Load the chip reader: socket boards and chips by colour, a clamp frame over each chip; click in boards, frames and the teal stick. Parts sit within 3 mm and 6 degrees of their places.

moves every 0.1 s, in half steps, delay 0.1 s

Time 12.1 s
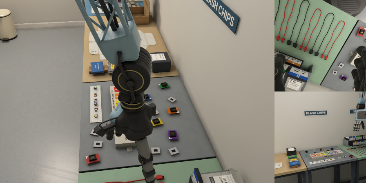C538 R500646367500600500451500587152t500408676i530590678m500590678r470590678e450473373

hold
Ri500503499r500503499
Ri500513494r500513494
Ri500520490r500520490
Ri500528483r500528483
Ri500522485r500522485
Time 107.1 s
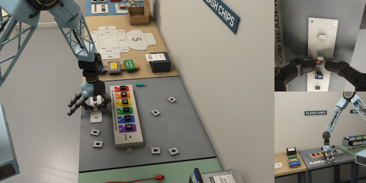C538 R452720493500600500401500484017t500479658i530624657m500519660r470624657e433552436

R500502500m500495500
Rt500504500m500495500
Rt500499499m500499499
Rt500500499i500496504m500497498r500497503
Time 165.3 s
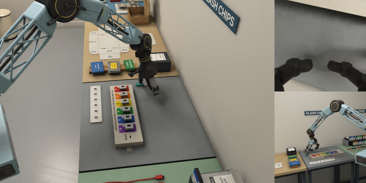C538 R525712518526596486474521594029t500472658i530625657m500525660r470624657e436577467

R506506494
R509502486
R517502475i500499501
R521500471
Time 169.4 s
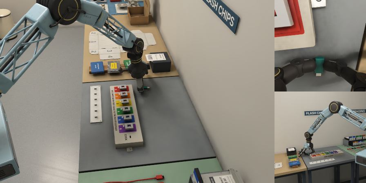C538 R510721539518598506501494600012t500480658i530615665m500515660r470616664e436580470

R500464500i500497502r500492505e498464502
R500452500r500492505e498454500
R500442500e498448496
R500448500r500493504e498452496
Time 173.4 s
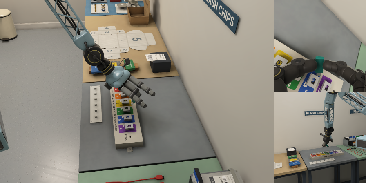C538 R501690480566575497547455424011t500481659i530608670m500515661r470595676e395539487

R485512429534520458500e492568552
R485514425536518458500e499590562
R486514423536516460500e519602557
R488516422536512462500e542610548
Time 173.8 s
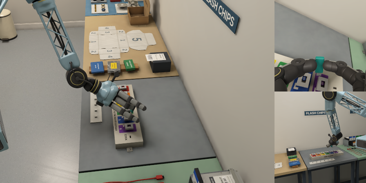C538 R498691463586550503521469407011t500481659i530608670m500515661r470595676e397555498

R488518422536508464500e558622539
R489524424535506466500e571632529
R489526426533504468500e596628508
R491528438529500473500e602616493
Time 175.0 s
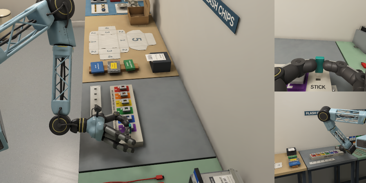C538 R495699441598517511511499401011t500481659i530608670m500515661r470595676e422594502

R502516500
R500518500
R500516500
R500512500
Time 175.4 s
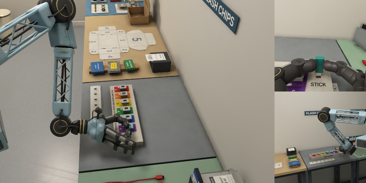C538 R495702441598517511511499401011t500481659i530608670m500515661r470595676e423597502

R500510500
R500510500
R500508500
hold
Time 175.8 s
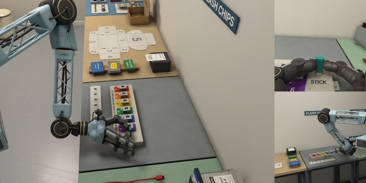C538 R495704441598517511511499401011t500481659i530608670m500515661r470595676e423599502

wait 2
R500508500m500470479r500499500
R500512500
R500516500
R500516500e496516504
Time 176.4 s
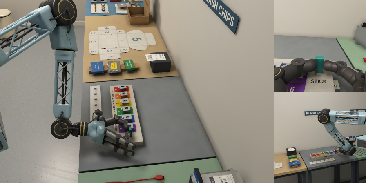C538 R495705441598517511511499401011t500481659i530608670m500515661r470594677e424600502

R500516500
hold
hold
R500506500t500516490m500476486
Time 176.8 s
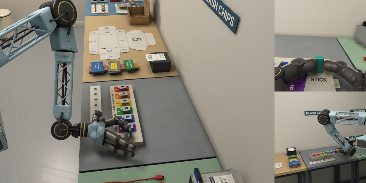C538 R495706441598517511511499401011t500481659i530608670m500515661r470594676e423601502

R500502500t500506497m500491496
R500500500t500499500m500500501
R500498500m500501500
R498498500t500499500
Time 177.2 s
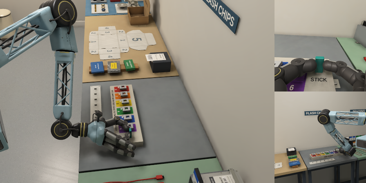C538 R495706441598517511511499401011t500481659i530608670m500515661r470594676e423601502

R496498500t500498500m500502500
R488496499t500497500i500505497m500504500r500509496
R480492497t500494499i500509494m500507499r500519490
R476480497t500492499i500511491m500509499r500520489
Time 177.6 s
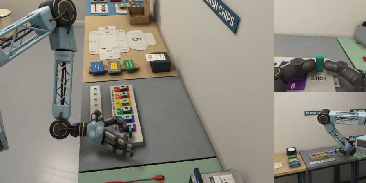C538 R494705441598517511511499401016t500479659i530611669m500518661r470599675e423600503

R476466497t500490499i500510492m500510499r500516489
R478448497t500489501i500509493m500511500r500511492e480454501
R484438497t500488503i500506495m500511502r500509493e478442499
R490438498t500488509m500512508r500507494e478438497
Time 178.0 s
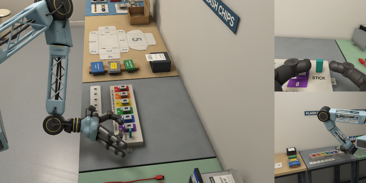C538 R489697441598518511511499401039t500468658i530623659m500530660r470619662e420594503

R494446498t500488513m500512513
R496458498t500491514m500510514
R498472500t500495509r500503497
R500486500t500498504
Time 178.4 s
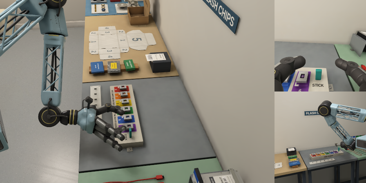C538 R487686440598518511511499401069t500454673i530624657m500546676r470622659e416581501

Rm500500501
hold
Rt500500499r500504496
hold
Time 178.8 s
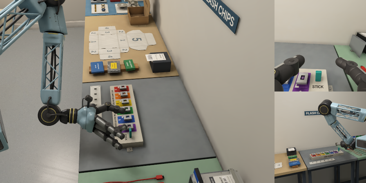C538 R487686440598518511511499401070t500453675i530624657m500546677r470622659e416580501

hold
hold
hold
hold
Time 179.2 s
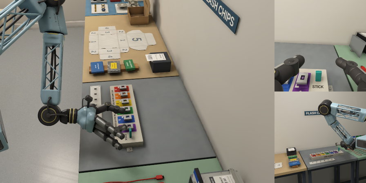C538 R487686440598517511511499401070t500452675i530624657m500546677r470622659e416581501

hold
hold
hold
hold
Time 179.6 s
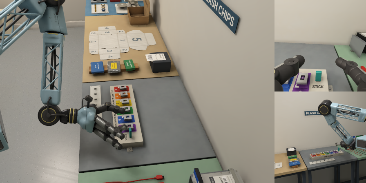C538 R487686440598517511511499401070t500452675i530624657m500546677r470622659e416581501

done
